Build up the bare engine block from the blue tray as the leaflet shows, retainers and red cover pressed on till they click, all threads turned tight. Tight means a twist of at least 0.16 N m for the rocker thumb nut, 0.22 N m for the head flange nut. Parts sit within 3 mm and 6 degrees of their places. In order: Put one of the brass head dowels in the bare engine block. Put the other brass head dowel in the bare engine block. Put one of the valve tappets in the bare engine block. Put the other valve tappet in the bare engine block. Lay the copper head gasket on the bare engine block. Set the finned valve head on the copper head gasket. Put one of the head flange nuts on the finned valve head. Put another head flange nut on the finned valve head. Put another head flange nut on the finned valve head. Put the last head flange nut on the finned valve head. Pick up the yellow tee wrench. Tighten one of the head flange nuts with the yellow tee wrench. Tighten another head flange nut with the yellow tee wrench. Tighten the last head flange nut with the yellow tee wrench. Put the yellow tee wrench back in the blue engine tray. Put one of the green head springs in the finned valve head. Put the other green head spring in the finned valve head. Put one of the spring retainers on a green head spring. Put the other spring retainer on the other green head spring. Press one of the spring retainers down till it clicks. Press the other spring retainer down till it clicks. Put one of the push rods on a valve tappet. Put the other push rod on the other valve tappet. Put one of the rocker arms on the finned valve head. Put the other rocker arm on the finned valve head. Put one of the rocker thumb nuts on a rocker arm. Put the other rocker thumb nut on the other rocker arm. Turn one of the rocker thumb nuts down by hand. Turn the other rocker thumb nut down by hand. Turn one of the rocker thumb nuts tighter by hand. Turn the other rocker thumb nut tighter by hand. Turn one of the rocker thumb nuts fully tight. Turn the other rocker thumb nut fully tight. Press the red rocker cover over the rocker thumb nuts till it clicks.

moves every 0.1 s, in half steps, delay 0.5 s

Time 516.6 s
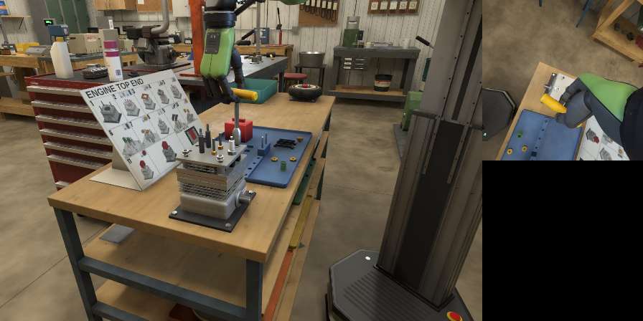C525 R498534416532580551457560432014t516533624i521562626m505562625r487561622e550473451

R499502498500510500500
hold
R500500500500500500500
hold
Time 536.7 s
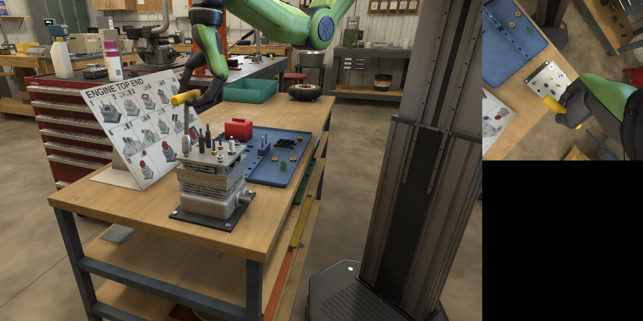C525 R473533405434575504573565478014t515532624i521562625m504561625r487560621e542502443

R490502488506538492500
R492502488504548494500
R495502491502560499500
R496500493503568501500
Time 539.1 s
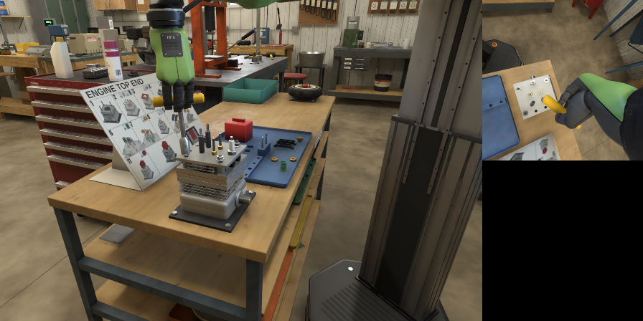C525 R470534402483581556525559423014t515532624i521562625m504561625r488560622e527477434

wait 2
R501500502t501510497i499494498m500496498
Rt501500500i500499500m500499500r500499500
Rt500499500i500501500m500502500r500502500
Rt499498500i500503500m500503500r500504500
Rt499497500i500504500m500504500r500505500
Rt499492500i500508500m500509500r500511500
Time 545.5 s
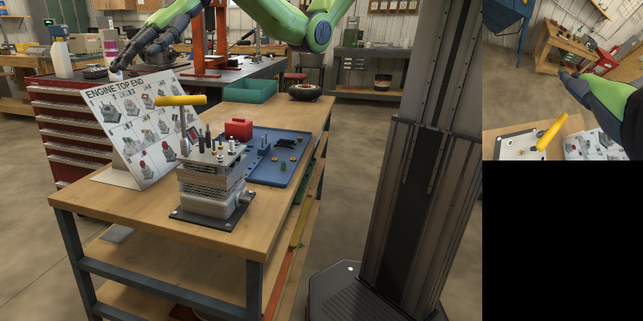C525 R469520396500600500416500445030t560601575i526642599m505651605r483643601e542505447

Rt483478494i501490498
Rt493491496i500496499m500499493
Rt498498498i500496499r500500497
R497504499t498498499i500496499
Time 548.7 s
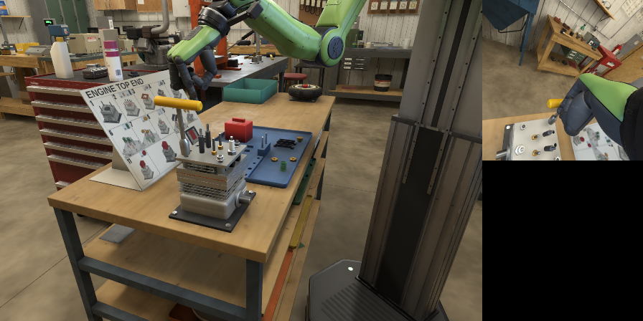C525 R476534398500600500418500443000t521544580i517546624m506543574r490540566e551513453

R484500555500518500500
R506500557500516500500
R525500551500510500500
R543502537
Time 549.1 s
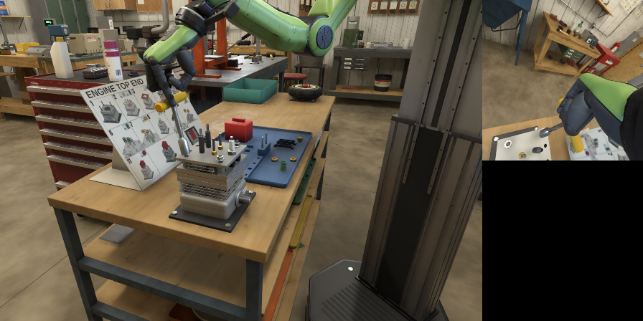C525 R466534397501600500415501448000t521544580i518547624m506543574r490540566e543507449

R552502519500498500500i500499500
R555500495500490500500
R551500475502484499500i500498499
R537500459502480499500
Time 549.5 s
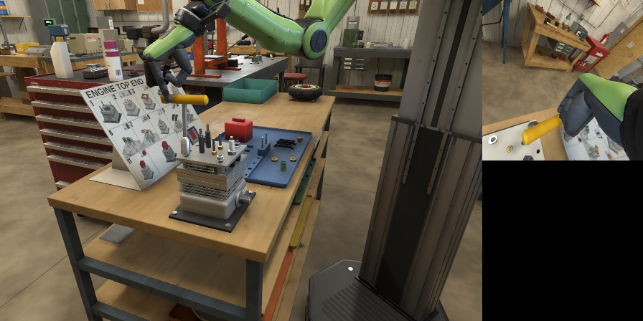C525 R465534408500600500409500459000t521544580i517550625m506543574r490540566e544510458

R518502446500480500500i500498499
R498500442500484500500i500497499
R479500448499490498500
R462500460i500499500
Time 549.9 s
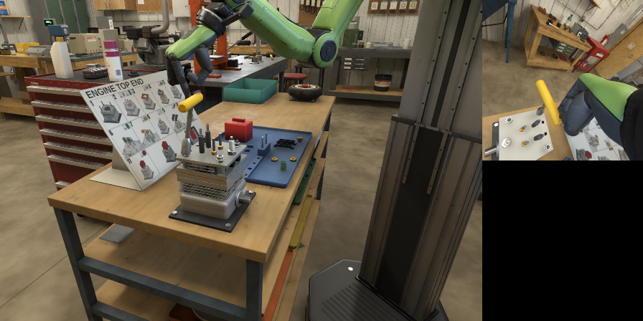C525 R474534410500600500411499455000t521544580i517550625m506543574r490540566e550515460

R449500478500504500500i500499500
R446500501500510500500
R448500521498514501500i499502501
R462500537499516503500
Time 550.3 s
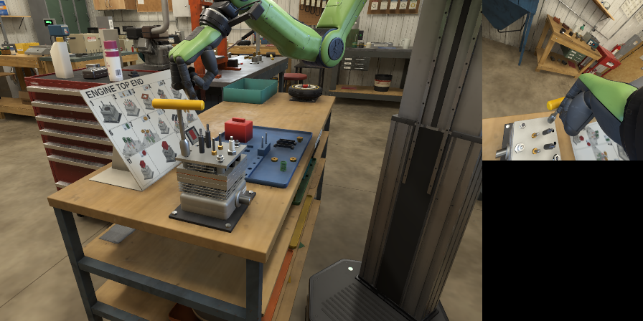C525 R476534398500600500418500443000t521544580i518546624m506543574r490540566e550512451

R478500551501518502500i499503501
R499500557500516500500i499503501
R518500555500512500500i499504501
R536500541500506500500
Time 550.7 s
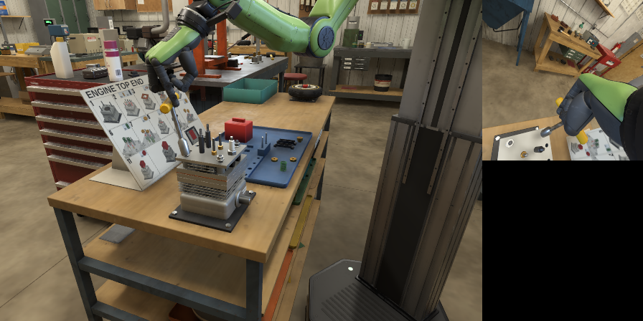C525 R467534396501600500415501447000t521544580i518545623m506543574r490540566e544508449

R550500526500500500500
R554500504500492500500i499503501
R553502483502486499500
R541502464501482497500
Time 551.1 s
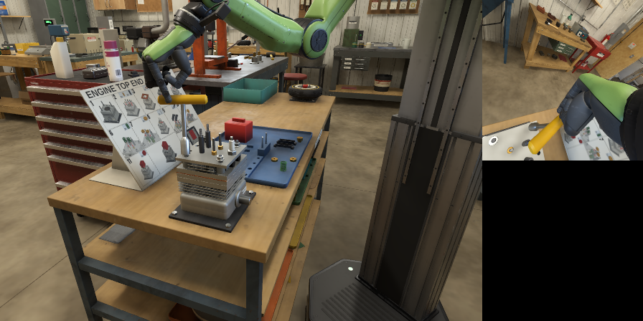C525 R463534406500600500410500457000t521544580i517548625m506543574r490540566e542508455

R526500450499480498500
R505500444500482500500i500498500
R486500444500488500500
R469500455500494500500
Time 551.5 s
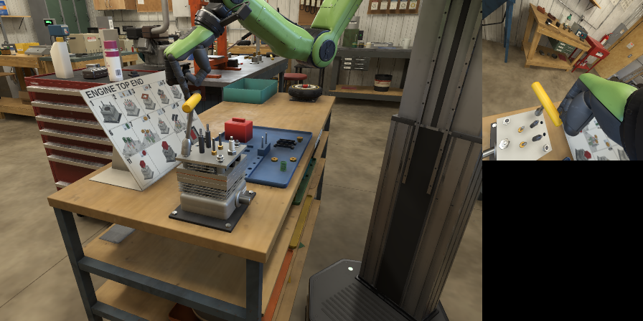C525 R473534410499600500410499456000t521544580i517549625m506543574r490540566e549515460

R453498471500500500500i500499500
R447500492500508500500i500498500
R445500513498514501500
R456500533498516501500i500501500
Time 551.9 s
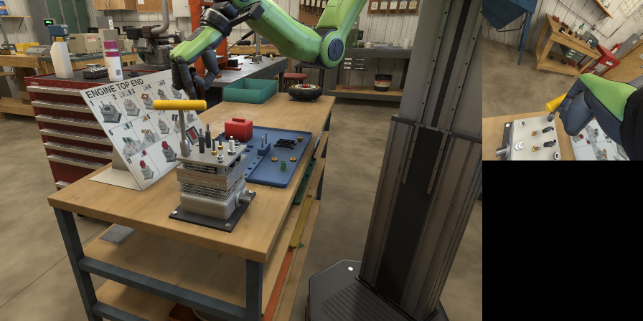C525 R477534400500600500417500444000t521544580i517549625m506543574r490540566e552514454

R471498547499518503500
R492500555500516500500i499503501
R512502557500514500500i499504501
R530500547500508500500i499504501
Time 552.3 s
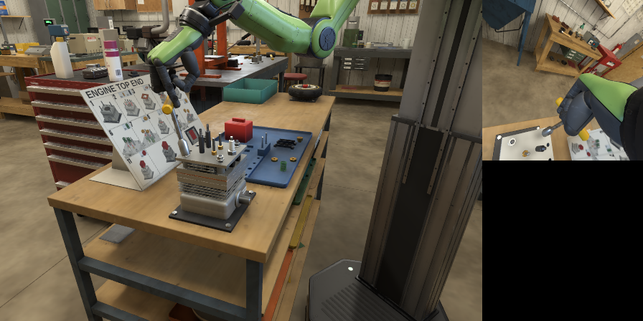C525 R466534396501600500415501447000t521544580i518546624m506543574r490540566e543507450

R546502532i500501500
R552500513500494500500i500499500
R554500491500488500500i500497499
R547500470500484500500
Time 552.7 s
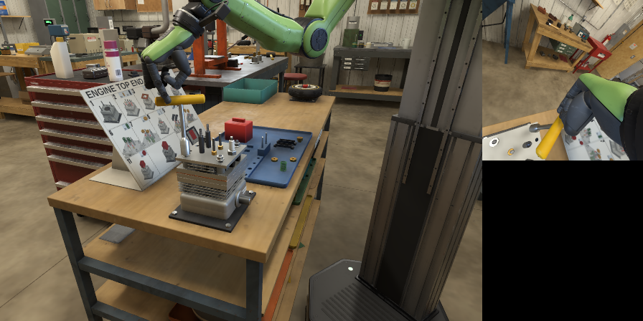C525 R463534405500600500410500457000t521544580i517548624m506543574r490540566e542508454

R533500454501480497500
R518502450501482497500i500497499
R503500457500488500500i500502500
R495500472500492500500i501496499
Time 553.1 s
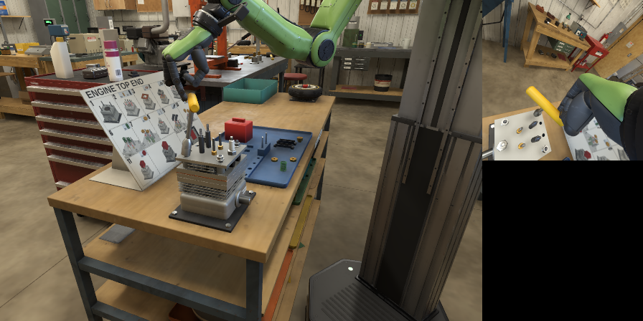C525 R474534410499600500411499455000t521544580i517550625m506543574r490540566e550515460

Ri501496498
Ri500499500
Ri500500501
Ri499503502
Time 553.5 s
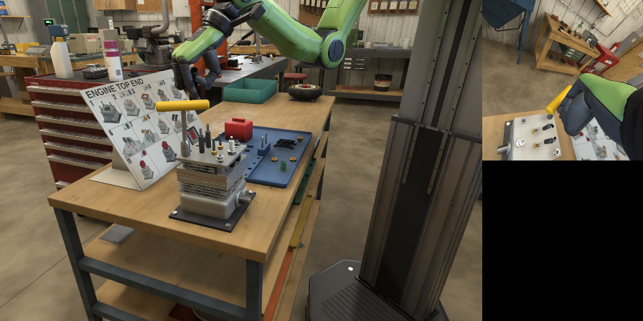C525 R478534401500600500417500445000t521544580i517547624m506543574r490540566e552514454

R501496502
R500492506500502500500
R501480508
R501462504
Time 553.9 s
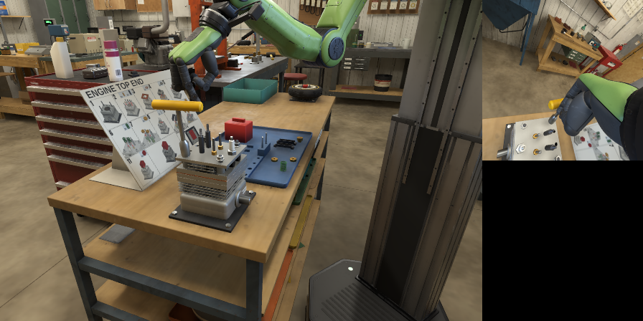C525 R478534400500600500417500444000t521544580i518546624m506543574r490540566e552514453

R500450500
R500448500
R500458500
R500472500
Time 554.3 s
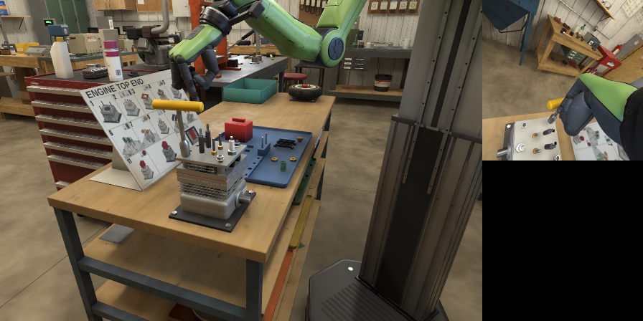C525 R478533400500600500417500444000t521544580i517547624m506543574r490540566e552514453

R500488500
R500496500
hold
hold
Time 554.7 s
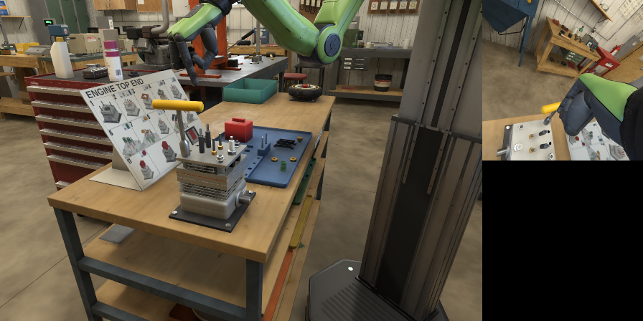C525 R478522401500600500417500444000t521544580i517548624m506543574r490540566e548511451

Rt500500502i500503501
Rt499498518i499518504m500501511r500499505
Rt497481538i500538504m499510532r499501525
Rt496458539i502547499m498539546r498527550
Rt496449523i505536497m498559536r498555548
Rt498466506i504522495m499543516r499562525
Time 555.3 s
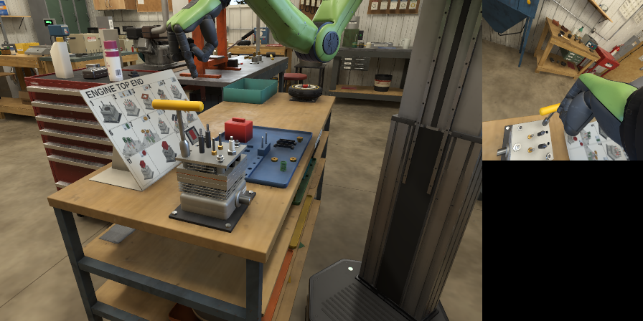C525 R478520401500600500417500444000t521544580i517548624m506543574r490540566e548510451

Rt499483498i502511497m500524501r500535505
Rt499494498m500510499r500516498
Rm500507500r500507499
hold
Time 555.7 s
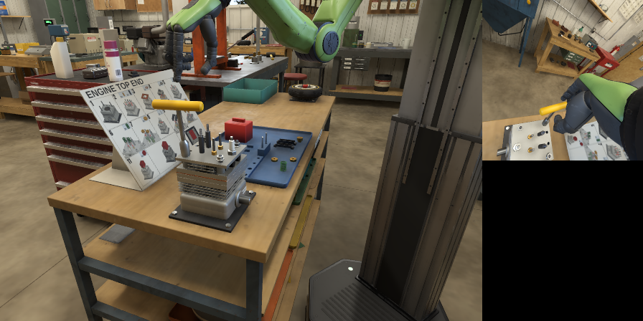C525 R478521401500600500417500444048t517515623i518590628m504567618r489552609e548510451

hold
hold
hold
hold
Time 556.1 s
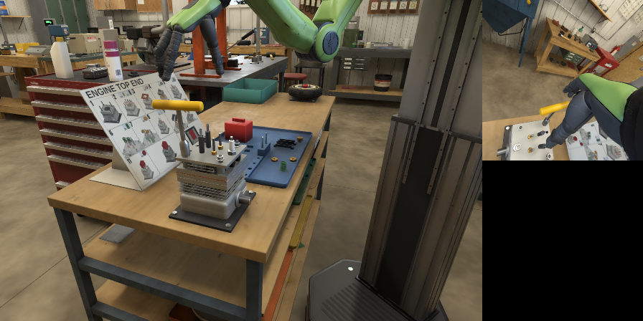C525 R478521401500600500417500444096t515489623i521606624m504604625r488603622e548510451

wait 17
Rt501500500
Rt516506502i501506497m500503500
Rt547537498i502518491m500516497r499508497
Rt558567481i504531480m500528491r498516494
Rt537587460i505530477m501536482r496529483
Rt496580455i503517485m501524486r496525483
Ri502507493m501513490r497518485
Rt483521487i501504495m500508493r499506495
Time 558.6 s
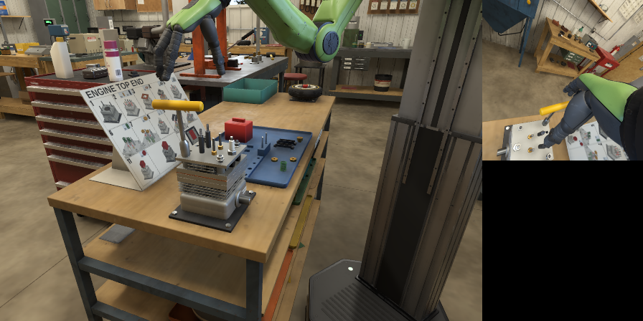C525 R478521401500600500417500444096t526492624i521608623m504609625r488607622e548510451

Rt492503500i497495505m499498502r500499501
Rt496488509i491464523m499460520r500479514
Rt490474513i491431526m500411508r504428514
Rt479461508i495427515m502407469r506406478
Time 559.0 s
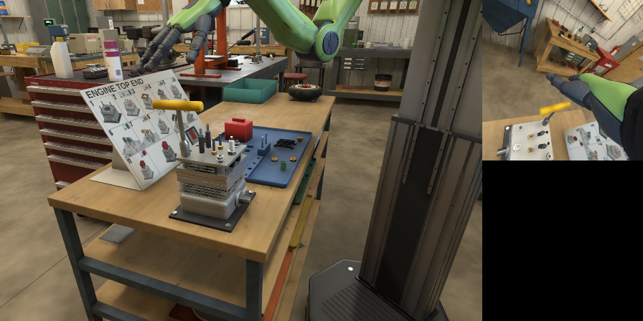C525 R478521401500600500417500444037t571591581i526639603m504647609r484638604e548510451

Rt468456495i500446500m502441452r506430452
Rt475468493i501473496r503474455
Rt486483494
Rt496497498m501500494r500500493
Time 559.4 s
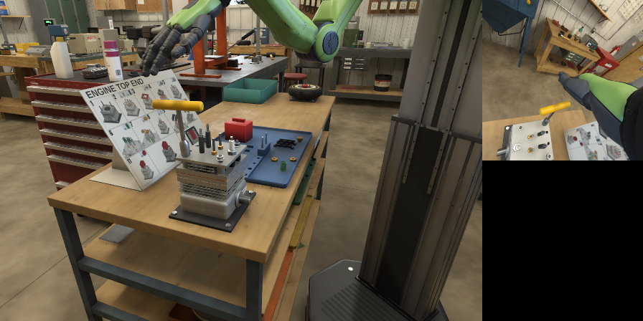C525 R478521401500600500417500444000t554589586i518604625m504602626r484610618e548510451

R498500501500502500500t499498499
R487508511498506501500t499498499i500498499
R475518521498512501500
R477534520500510500500
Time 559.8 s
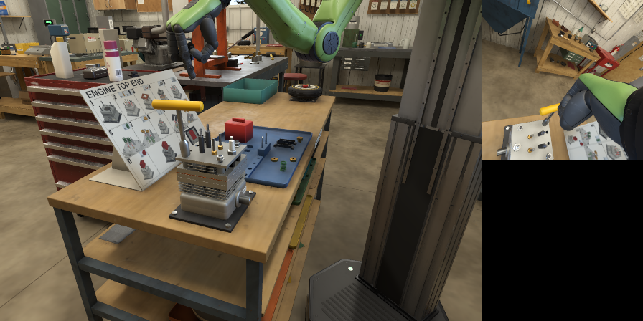C525 R478521401500600500417500444000t523546582i517550625m506543578r490540569e548510451

R481544514500508500500i500499500
R492548507i500501500
R499544503
R502532499
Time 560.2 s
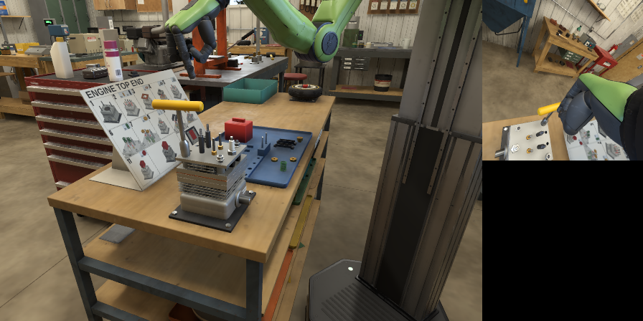C525 R475522403500600500414500448000t521544580i517547624m507544574r490540566e547511453

R503520503i500502501
R515508514i500502501
R528502522
R528500497500494500500
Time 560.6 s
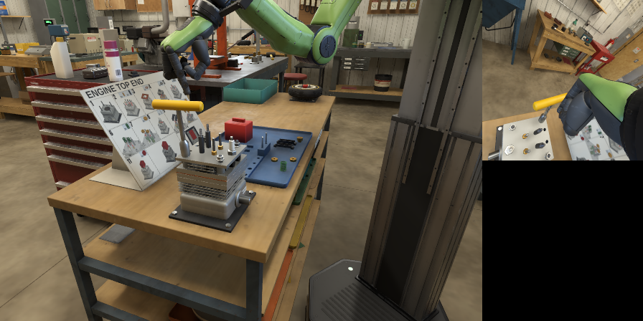C525 R473531405500600500413500451000t521544580i517547624m507544574r490540566e548512455

R521500466500486500500
R502500447500484500500
R483500447500488500500
R464500459
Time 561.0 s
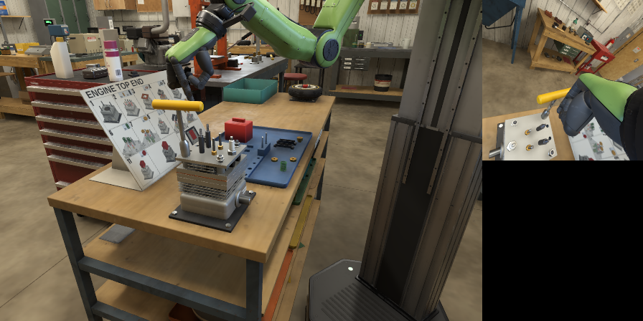C525 R476535407500600500413500451000t521544580i518547624m507544574r490540566e552515458

R455498472500502500500i499501500
R458498488500504500500
R470498499500506500500i499502501
R489494504i499502501
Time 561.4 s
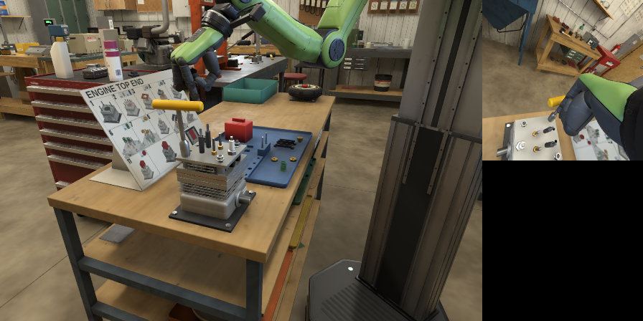C525 R478535400500600500417500444000t521544580i518547624m507544574r490540566e553515454

R503486501i499503501
R506470500499498503500
R504456501i500501500
R500448500500500500500
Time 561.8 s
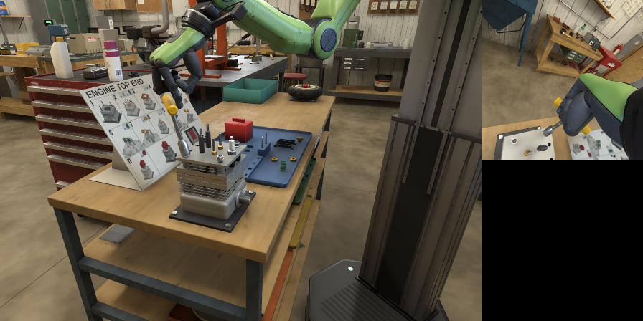C525 R469534395501600500417501445000t521544580i518546624m507544574r490540566e545508449

R500452500
R500466500i500499500
R500480500i500498500
Ri500499500
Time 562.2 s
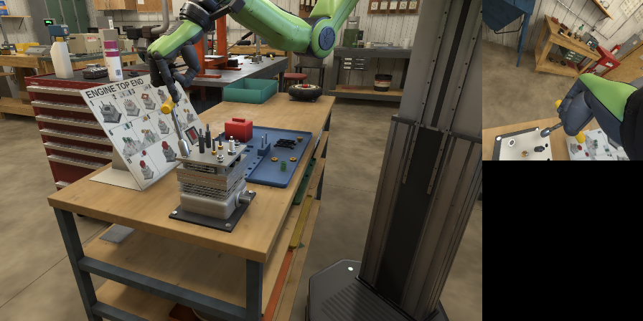C525 R469530395500600500417499445000t521544580i517548625m507544574r490540566e545508449

Ri500501500
hold
Ri500501500
hold
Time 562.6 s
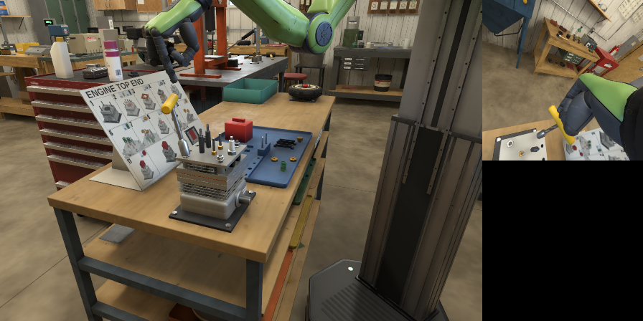C525 R469521395500600500416500445000t521544580i517548625m507544574r490540566e542505447

Rt500501507i499511503m499499504r500500501
Rt498494527i499525505m499504522r500499513
Rt496470542i500546503m498526543r499508537
Rt495447533i503546500m498552544r497545552
Rt497457515i504538495m498551525r498561539
Rt498474500m500536506r499549515
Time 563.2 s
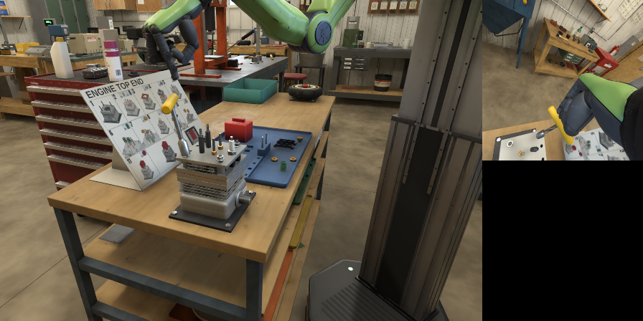C525 R469521395500600500416500445000t521543580i518545624m507544574r490540566e542505447

Rt499489498m500517500r500526500
Rr500512498
hold
Rt500505502i501501500m500499500r500500499
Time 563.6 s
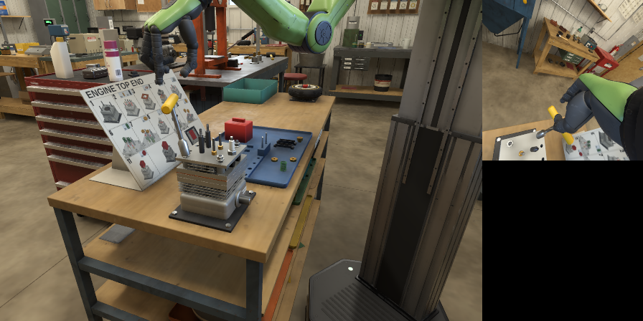C525 R469521395500600500416500445066t516505625i519591628m504581624r488565617e542505447

R501502502507490502500t500512502i501493500m500490500r500490500
R502506506516478503500t500511501i500491500m500488500r500488500
R501512510531460505500t500511500i500490499m500489499r500488500
R501516516544440507500i500491500m500489500r500488500
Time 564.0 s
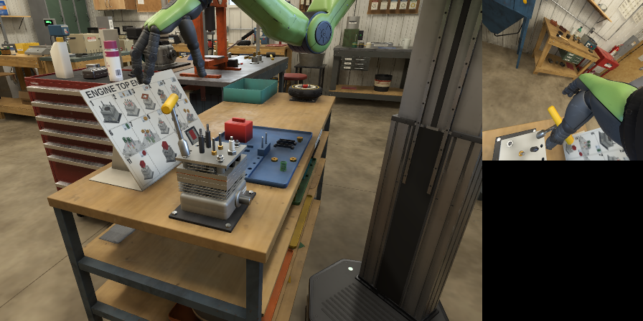C525 R469521395500600500416500445096t515488623i520601626m504606626r487606622e542505447

R500514519549426508500i500489500m500488500r500488500
R500512521548422506500t500503498i500488500m500488500r500488500
R498510520545420504500t500509500i500490500m500488500r500488500
R495508518543418503500t500512500i500490500m500488500r500489500
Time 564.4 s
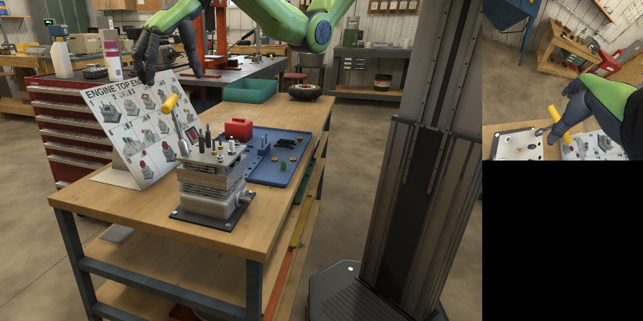C525 R469521396499600505421502439084t515497625i521594626m504597626r488597622e542504447

R494504514540416500500t500512500i500494500m500495500r500495500
R494502513537414499500t500510500i500496500m500496500r500497500
R495500510535414497500t500501500i500497500
R494500508532412494500t500499500i500499500
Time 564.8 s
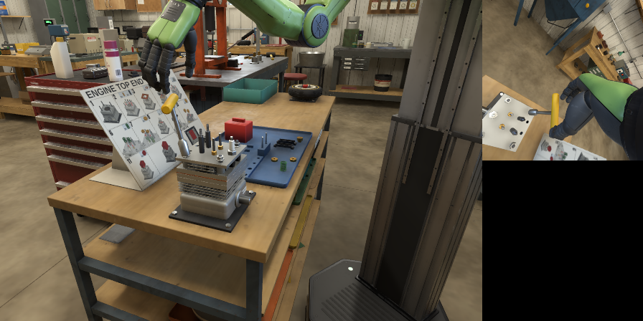C525 R469524401483593534459524412062t515505624i521581626m504583625r488582622e539501445

R495498504527412493500t500502500i500499500
R496498499525410492500t500510499i500496499m500497499
R499498496522410489500t500504500i500501500m500499500
R500498494519412488500i500502500
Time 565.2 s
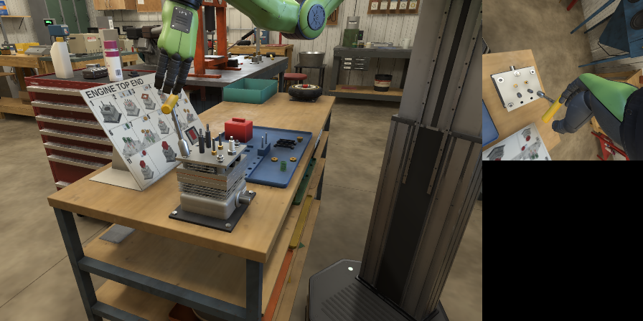C525 R466525405458581542514551415039t515519625i521572626m504573626r488572622e536496442

R500498494513426488500m500501500
R501498496508448491500
R501506497504470494500
R502516499
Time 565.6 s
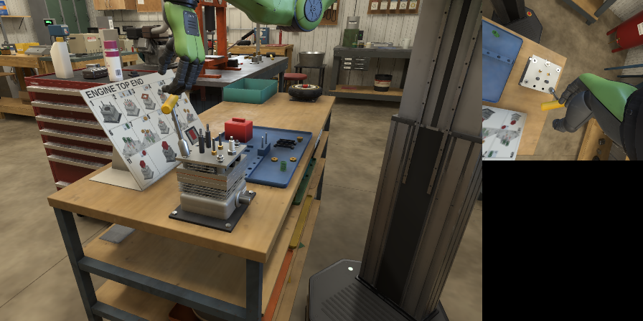C525 R465525405439576524561564453033t515522624i521569625m504571625r488571622e533492440

R500524500
R500528500
R500530500
R500528500
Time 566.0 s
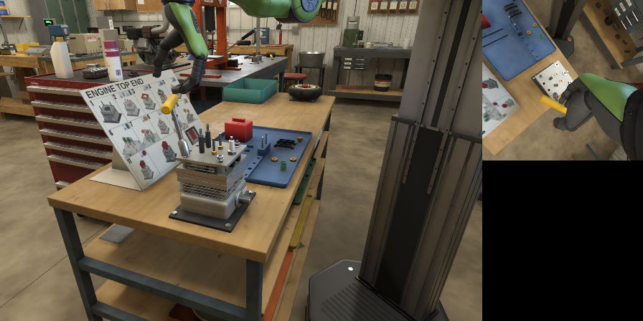C525 R465525403440580499580560499033t515523625i521571625m504570625r488571622e531488438

R500524500
R502520499
R502514499
R500508500
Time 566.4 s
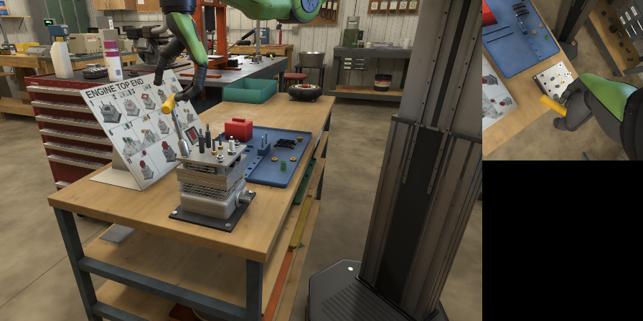C525 R465529403441580496580559503033t515523625i521571625m504571625r488571622e531488439

R500504500
hold
hold
Rt500506500i500495500m500494500r500495500
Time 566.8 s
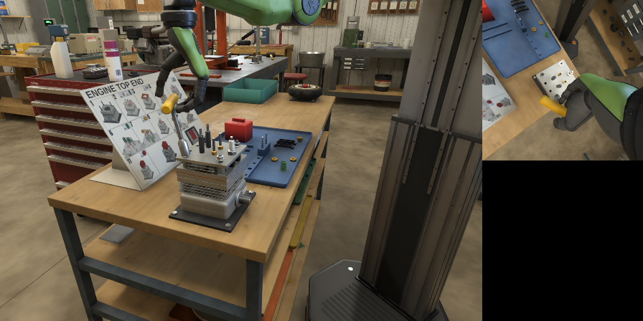C525 R465535403441580496580559503033t515523625i521571625m504571625r488571622e532490439

Rm500490500
Rt500506500i500494500m500495500r500495500
Rt500505500i500494500m500496500r500495500
Rt500504500i500495500r500495500
Rt500504499i500498499r500494500
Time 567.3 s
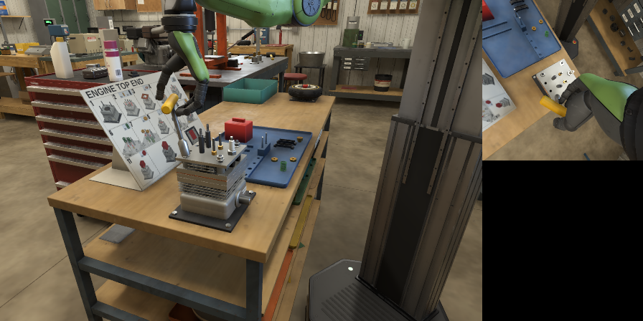C525 R465536403441580496580559503033t515523625i521571625m504570625r488571622e532490439

Rt500508498i500497499m501497499r500494500
Rt501511496i500496498m501496498r500498499
Ri500495498r500497499
Rt500511497i499494499m500495499
